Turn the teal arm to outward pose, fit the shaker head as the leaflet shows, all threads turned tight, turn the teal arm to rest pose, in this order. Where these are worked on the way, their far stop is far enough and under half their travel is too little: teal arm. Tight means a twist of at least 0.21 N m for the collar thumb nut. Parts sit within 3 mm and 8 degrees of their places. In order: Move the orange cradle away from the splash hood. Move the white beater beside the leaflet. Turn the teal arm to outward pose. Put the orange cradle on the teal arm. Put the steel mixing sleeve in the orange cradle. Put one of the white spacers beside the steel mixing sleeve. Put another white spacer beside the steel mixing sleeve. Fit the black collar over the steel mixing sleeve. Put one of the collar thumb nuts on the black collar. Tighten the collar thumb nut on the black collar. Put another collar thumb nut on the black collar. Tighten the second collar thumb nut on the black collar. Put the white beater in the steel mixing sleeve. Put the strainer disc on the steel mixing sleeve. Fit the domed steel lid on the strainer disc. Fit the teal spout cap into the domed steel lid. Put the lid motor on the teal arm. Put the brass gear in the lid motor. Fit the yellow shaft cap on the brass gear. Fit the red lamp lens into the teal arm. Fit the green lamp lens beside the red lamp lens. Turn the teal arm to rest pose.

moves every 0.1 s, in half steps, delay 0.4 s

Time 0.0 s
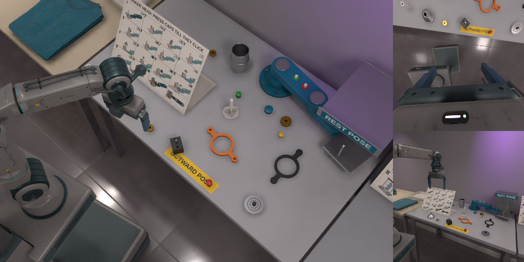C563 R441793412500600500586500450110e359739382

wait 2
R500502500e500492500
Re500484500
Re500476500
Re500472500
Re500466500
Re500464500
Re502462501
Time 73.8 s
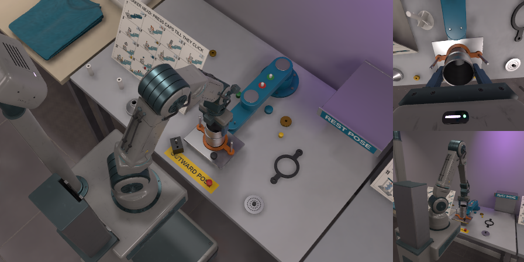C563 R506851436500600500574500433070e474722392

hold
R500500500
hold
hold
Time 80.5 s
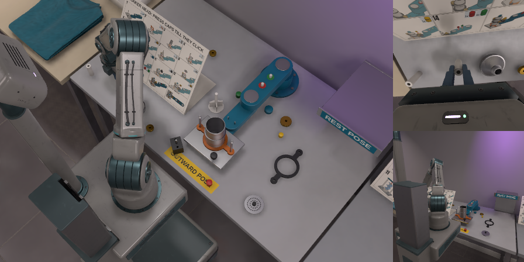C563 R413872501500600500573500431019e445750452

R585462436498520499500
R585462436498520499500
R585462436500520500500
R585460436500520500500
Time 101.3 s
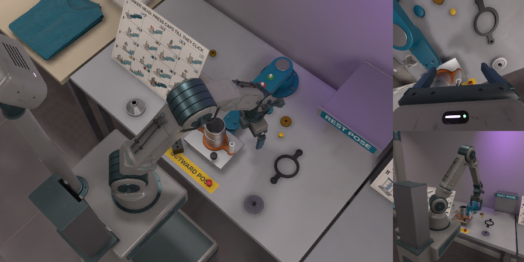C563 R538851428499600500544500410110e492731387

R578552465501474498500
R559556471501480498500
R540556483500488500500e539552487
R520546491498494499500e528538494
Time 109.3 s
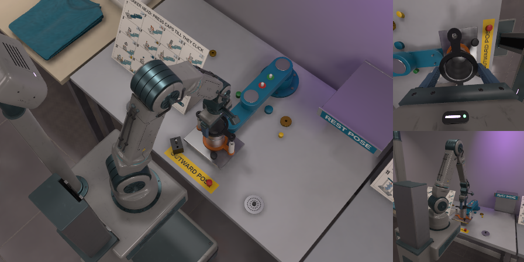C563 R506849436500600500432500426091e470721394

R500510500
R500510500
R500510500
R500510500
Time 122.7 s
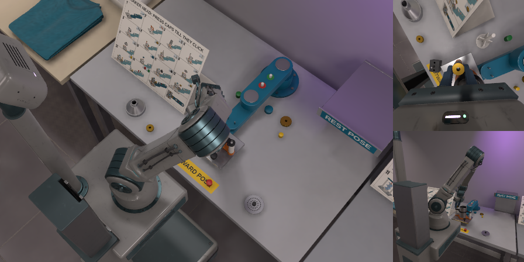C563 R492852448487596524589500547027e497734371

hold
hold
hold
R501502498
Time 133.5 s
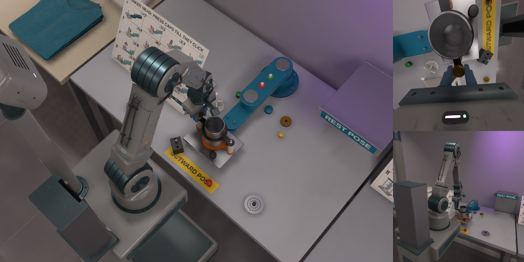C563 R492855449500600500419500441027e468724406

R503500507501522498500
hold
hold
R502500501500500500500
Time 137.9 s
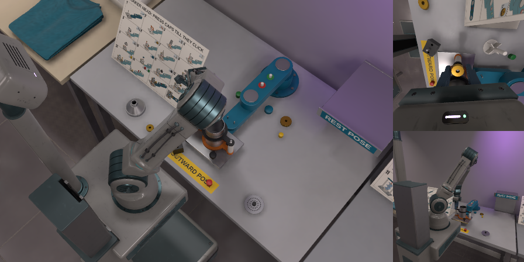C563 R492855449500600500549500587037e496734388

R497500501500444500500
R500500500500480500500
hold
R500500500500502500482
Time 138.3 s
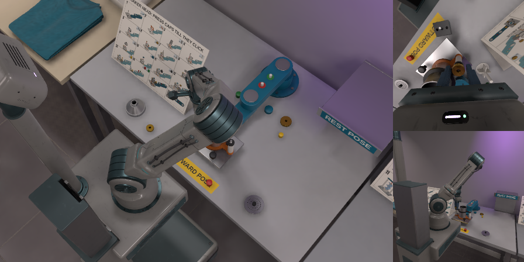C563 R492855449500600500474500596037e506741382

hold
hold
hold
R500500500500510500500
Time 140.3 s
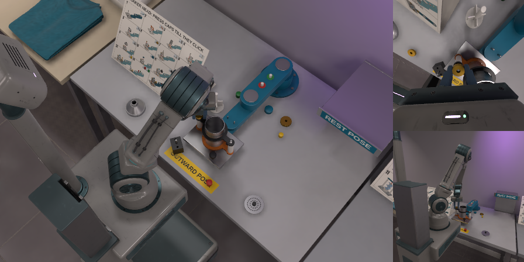C563 R491856449500600500600500491028e486728394

R503498502498604499500
R505498503500604500500
R506498502499604497500e480496513
R506498502499604497500
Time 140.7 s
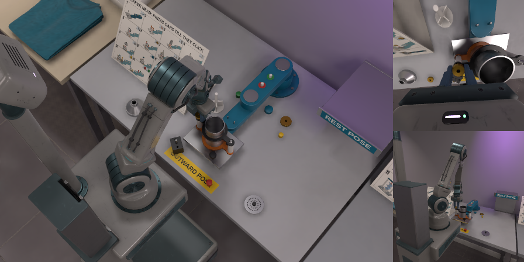C563 R491856449500600500565500424028e479726399

R504498500499604497500
R504498500499604497500
R504498500498604499500
R504496500500604500500
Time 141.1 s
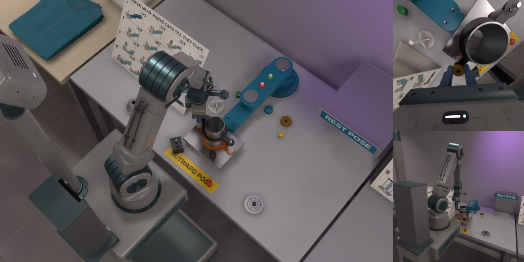C563 R491856449500600500493500400028e473724403

R504496500499604497500
R504496500499604497500
R504496500498604499500e485498509
R503496499498594499500
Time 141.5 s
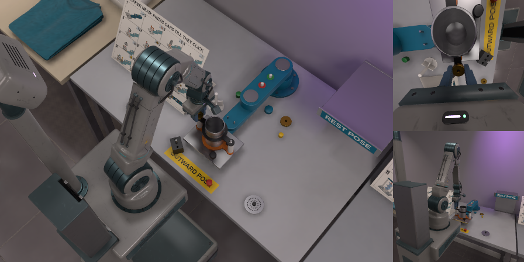C563 R491856449499600500425500434027e469724406

R503496499501556498500
R503496499501520498500
hold
hold
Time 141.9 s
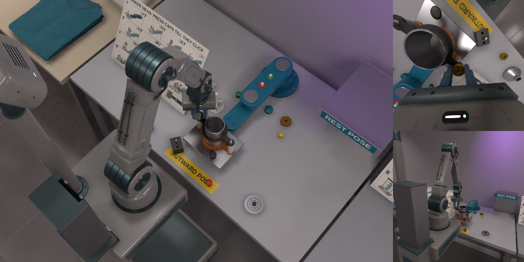C563 R491856449499600500400499496028e465724409

R503496499498498499510
hold
hold
hold
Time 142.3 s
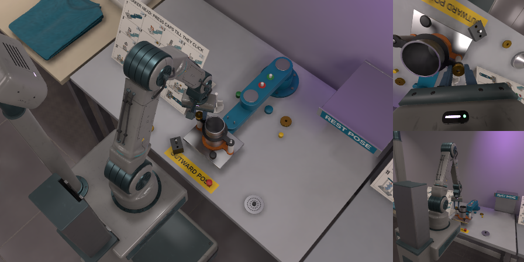C563 R491856449500600500402500522027e464724410

R500502500500490500500
R500500500500452500500
R498500499500416500500
R498500499500398500500
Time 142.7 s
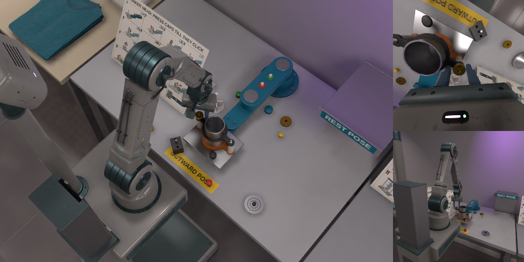C563 R492855449500600500402500522037e463723410

R500500500501396503500
R500500500499396502500e525502483
R501500498500396500500
R501500498500396500500
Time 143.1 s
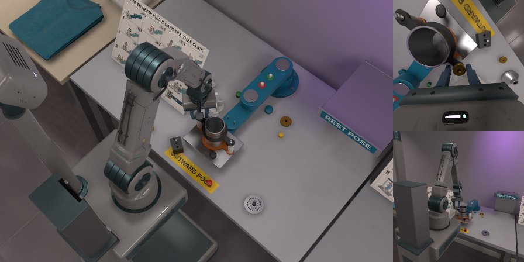C563 R492855449501600500402500479037e465723409

R500500500499396502500
R499500502499396502500
R500500500502396501500
R500500500502396501500
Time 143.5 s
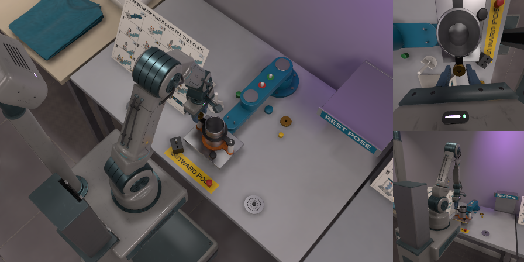C563 R492855449501600500445500416037e469724405

R500500500500396500500e529506481
R500500500499396502500
R501500498499398502500
R500500500500398500500
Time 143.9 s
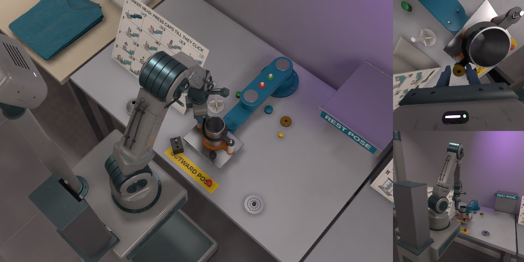C563 R492855449500600500520500402037e473724402

R499502502500396500500
R500500500500396500500
R501500498500396500500e536514473
R500500500500396500500
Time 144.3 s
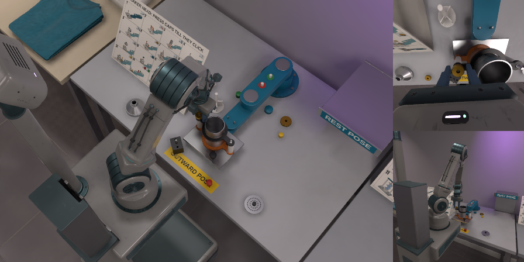C563 R492855449500600500583500444037e479726398

R500500500499396502500
R500500500499396502500
R500500500502396501500
R500502500502398501500e543528471
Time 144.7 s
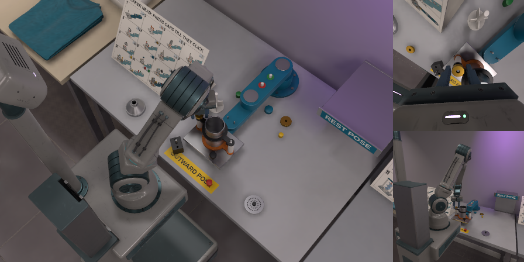C563 R492855449500600500600500509037e486728394

R500502500500398500500
R500500500500396500500
R498500499500396500500
R498500499500396500500e545538474
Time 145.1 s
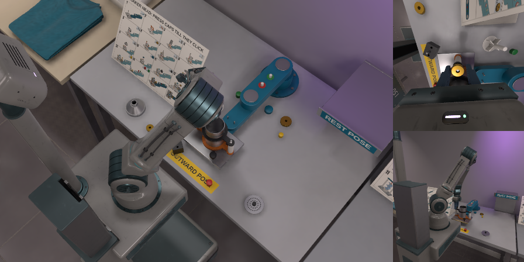C563 R492855449500600500557500582037e494732389

R500500500499406502500
R502500501499444502500
hold
R498500499500498500500
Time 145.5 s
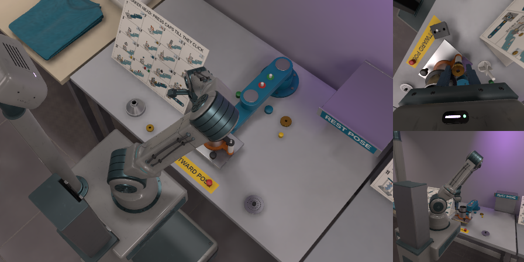C563 R492855449500600500483500599037e503739384

R500500500502500501482
R500500500
hold
hold
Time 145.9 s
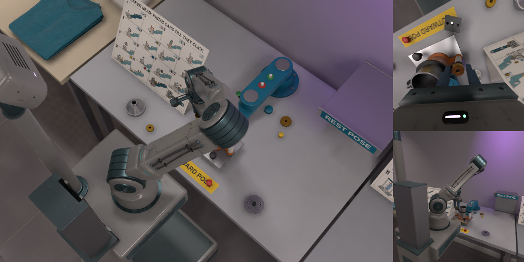C563 R492855449500600499450501587037e509744381

R500500500500510500500
R500500500500548500500
R500500500500586500500
R500500500499602497500
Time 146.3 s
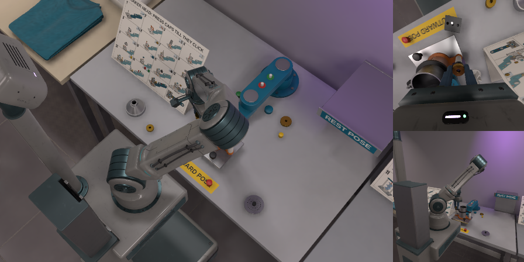C563 R492855449500600500450500587028e509744380

R500500500498604499490e459466526
R500500500498604499500
R499500502498604499500
R501500503498604499500
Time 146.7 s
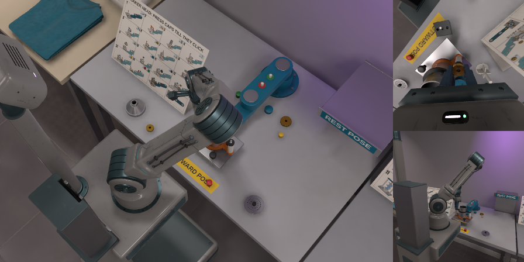C563 R492855449500600500491500600027e505740382

R501500503498604499500e462478526
R501500503498604499500
R501500503498604499500
R502500504498604499500
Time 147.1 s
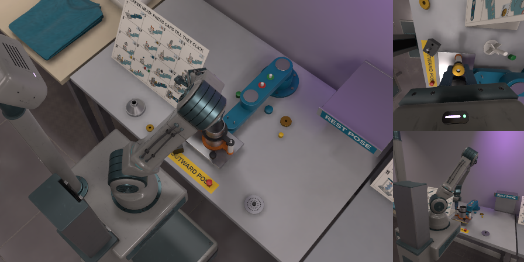C563 R492855449500600500564500577027e495733388

R502500504501604498500
R502498504501602498500e471488519
R503498502498602499500
R503498502499604497500
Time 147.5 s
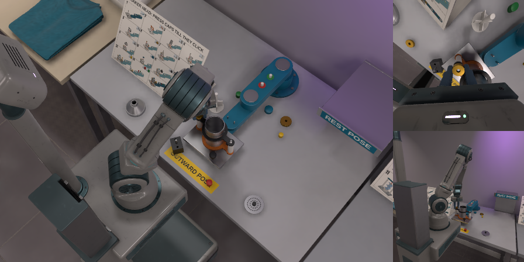C563 R491855449500600500599500510027e487729393

R503498502499604497500
R505498503499604497500
R505498503498604499500
R506498502498604499500
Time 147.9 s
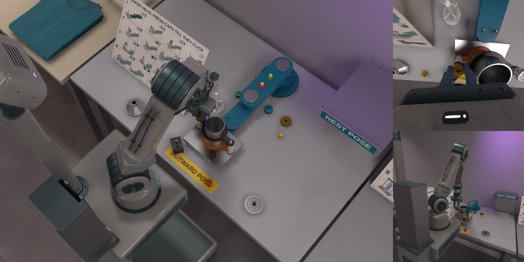C563 R491856449499600500578500438027e481726398

R506498502499604497500e480496513
R504498500499604497500
R504498500498604499500
R504498500498604499500
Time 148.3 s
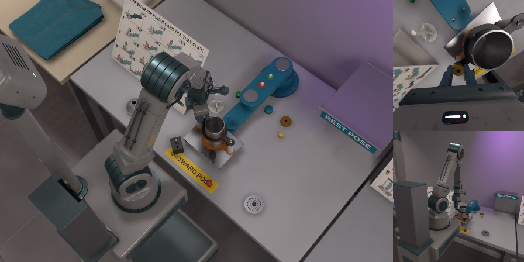C563 R491856449499600500512500401027e475725402

R504498500498604499500
R504498500498604499500
R504498500498604499500
R504498498498604499500e484498511
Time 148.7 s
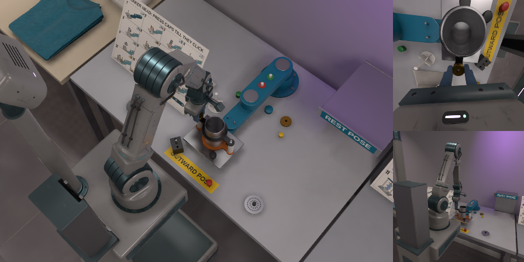C563 R491856449499600500447500415027e470724405

R503496499498594499500
R503496499498556499500
R503496499498520499500
hold
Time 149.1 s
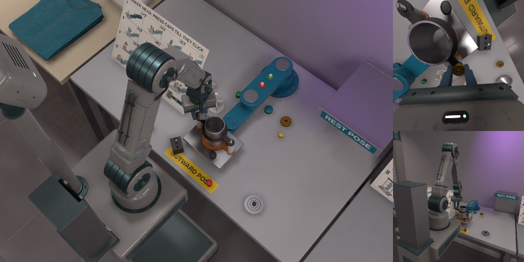C563 R491856449500600501401500486027e466723408

hold
R500500500500500500500
hold
hold
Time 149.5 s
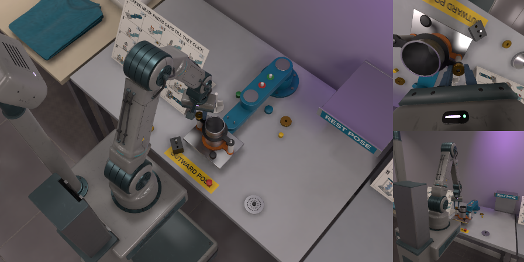C563 R491856449500600501402500522027e464723410

hold
R500500500500498500510
hold
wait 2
R501500498500496500500
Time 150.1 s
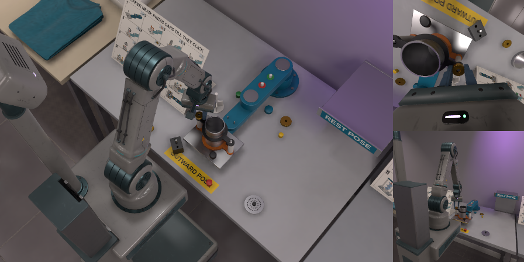C563 R491856449500600501403500523027e464723410

R501498498498460499500
R501498498498420499500
R502498501500400500500
R502498501499396502500
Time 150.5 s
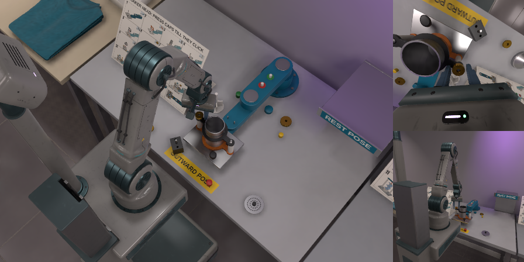C563 R492856449500600501402500522037e464723410

R500500500499396502500
R500500500500396500500
R500500500502396501500e524502482
R500500500501396503500
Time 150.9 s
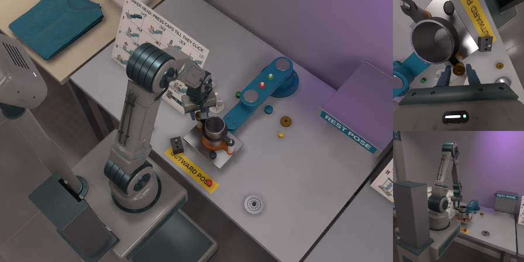C563 R492855449500600500407500464037e466723408

R501500498499396502500
R500500500500396500500
R498500499500396500500
R500500500500396500500e527506480
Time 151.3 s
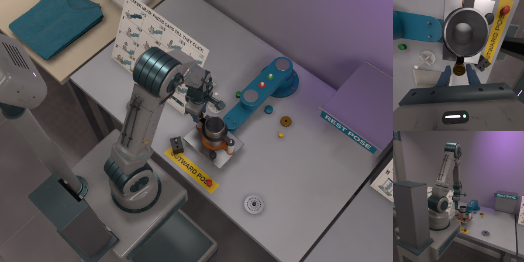C563 R492855449500600500459500409037e470724405

R500500500500396500500
R500500500501398503500
R500500500499396502500
R500500500500396500500
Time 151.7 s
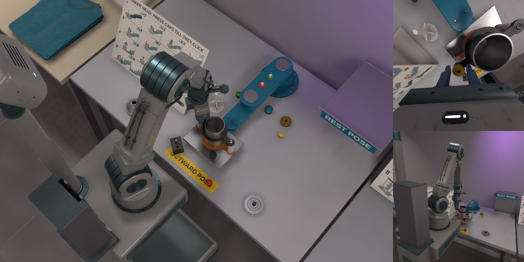C563 R492855449500600500535500406037e474724402

R500500500500396500500
R498500499500396500500e535514475
R500502500502396501500
R500502500501398503500
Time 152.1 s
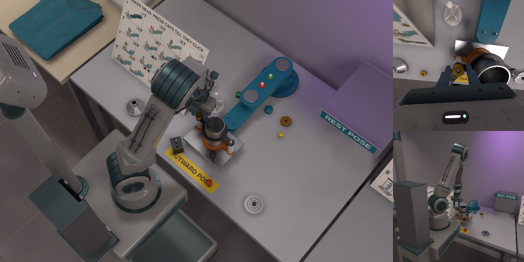C563 R492855449500600500591500458037e480726398

R500500500500398500500
R500500500500396500500
R500500500500396500500
R500500500500396500500e545530472
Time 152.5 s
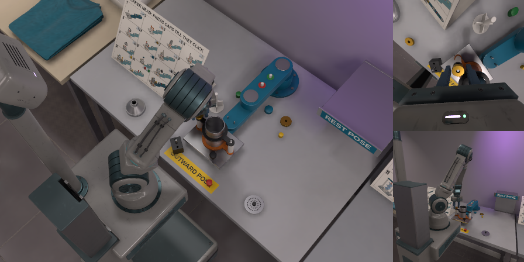C563 R492855449500600500594500534037e487729393

R500500500500396500500
R500500500500396500500
R500500500500396500500
R500502500499402502500
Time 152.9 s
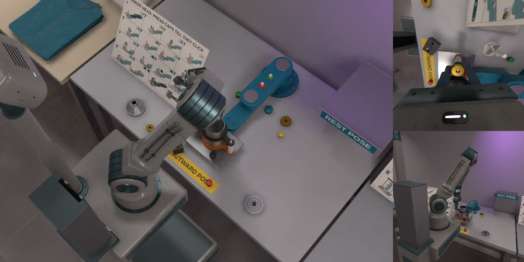C563 R492855449500600500544500590037e495733388

R500502500499436502500
R500500500500474500500
Re506504494
R500500500500500500482
